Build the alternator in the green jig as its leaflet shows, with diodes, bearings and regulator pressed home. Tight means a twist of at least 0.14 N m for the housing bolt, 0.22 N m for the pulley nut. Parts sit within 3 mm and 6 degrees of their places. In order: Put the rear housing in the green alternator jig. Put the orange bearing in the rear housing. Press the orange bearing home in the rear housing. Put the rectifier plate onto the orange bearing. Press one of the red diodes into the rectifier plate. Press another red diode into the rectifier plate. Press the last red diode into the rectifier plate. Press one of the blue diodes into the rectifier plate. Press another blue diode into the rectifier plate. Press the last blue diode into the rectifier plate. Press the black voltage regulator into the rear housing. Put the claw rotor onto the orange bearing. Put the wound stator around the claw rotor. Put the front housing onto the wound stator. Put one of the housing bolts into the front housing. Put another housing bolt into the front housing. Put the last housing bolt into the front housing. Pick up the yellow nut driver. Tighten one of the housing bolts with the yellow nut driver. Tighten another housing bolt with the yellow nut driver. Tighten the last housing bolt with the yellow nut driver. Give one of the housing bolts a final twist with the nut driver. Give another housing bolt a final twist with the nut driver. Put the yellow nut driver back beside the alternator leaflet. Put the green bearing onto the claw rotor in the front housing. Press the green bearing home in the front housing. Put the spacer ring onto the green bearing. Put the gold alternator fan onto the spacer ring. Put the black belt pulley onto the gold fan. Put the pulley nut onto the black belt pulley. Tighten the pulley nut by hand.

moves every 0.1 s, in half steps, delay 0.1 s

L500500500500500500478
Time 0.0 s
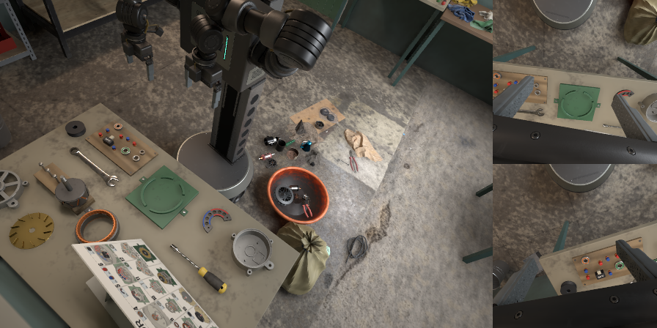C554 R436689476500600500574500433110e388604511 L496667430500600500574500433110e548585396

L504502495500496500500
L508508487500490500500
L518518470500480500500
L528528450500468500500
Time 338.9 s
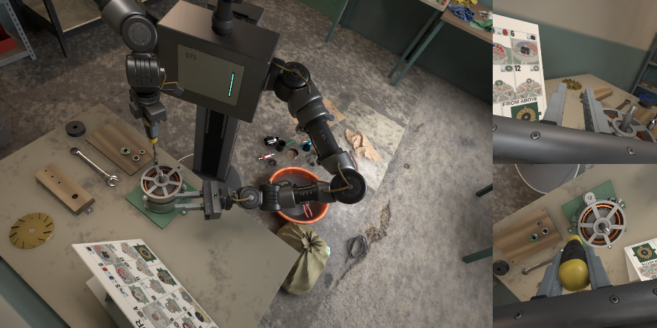C554 R461674394499600500547500412029e416571426 L484696348401500485485500599024e611672359

R498502501500624500500
R498502501500624500500e498504497
R498502501500624500500
R500502500500624500500e498504497
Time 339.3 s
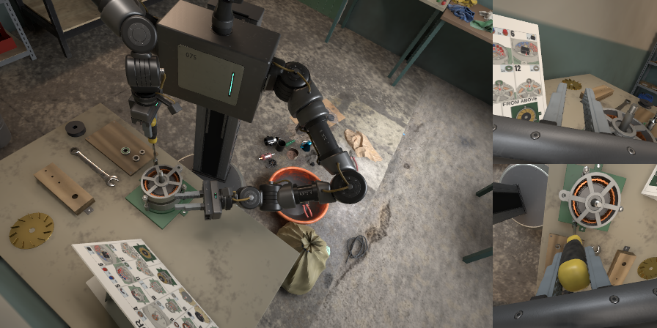C554 R461674394499600501461500408029e415572426 L484697348401500485485500599024e611672359

R500502500500624500500
R500502500500624500500e498502497
R499502498498624501500
R499502498498624501500
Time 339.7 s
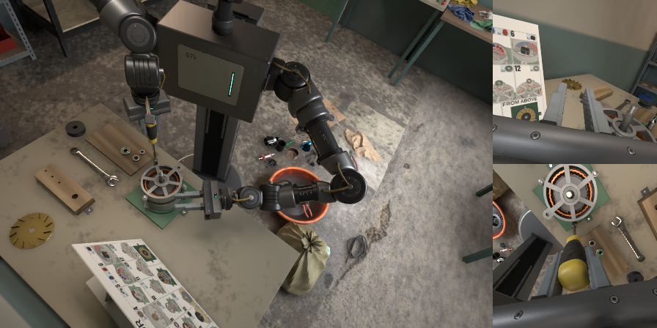C554 R461675394500600501404500472029e414573425 L484696348401500485485500599024e611672359

R499500498498624501500e497504500
R497500500498626501500
R498500501500622503500e501500502
R500500500500622503500
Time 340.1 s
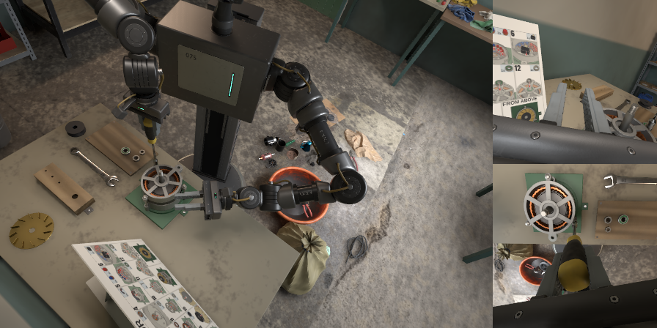C554 R461675394502600501424501565029e412574425 L484697348401500485485500599024e611672359

R500500500500624503500e504498499
R499500498500624503500
R497500500500624503500e504498499
R497500500500624503500
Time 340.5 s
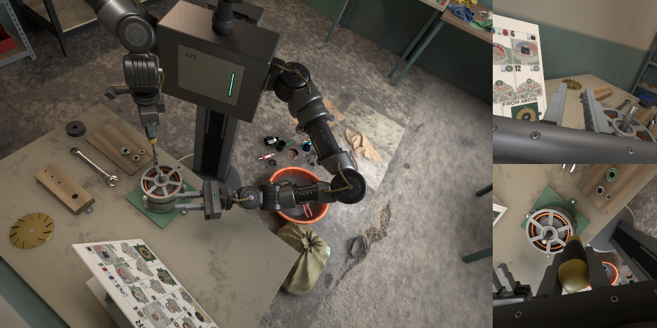C554 R462675394502600500492500600029e412574424 L484696348401500485485500599024e611672359

R497500500500622503500e506498498
R497500500500622503500
R497500500501616502500e507498500
R497500500501576502500
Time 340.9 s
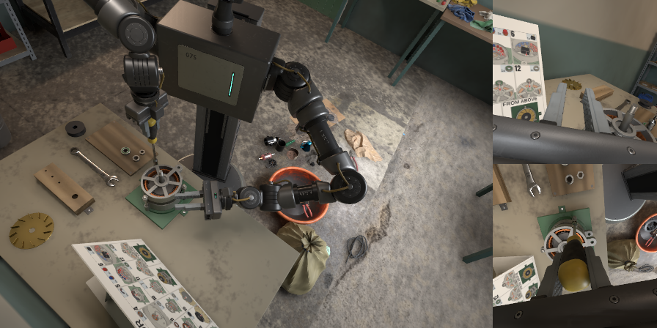C554 R461675394502600499576499565029e411575424 L484697348401500485485500599024e611672359

R498500501
hold
R498500501500500503500
hold
